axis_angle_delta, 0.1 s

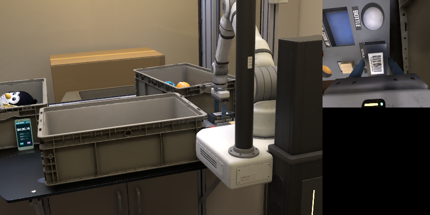R 606 -104 60, 0 0 -100, 100 -1 0, 68. Base. Camera -1005 674 626, 92 -27 -28, -30 -95 -5

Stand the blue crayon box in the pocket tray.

position: -0.2 0.8 4.2
base: 0.0 0.0 0.0
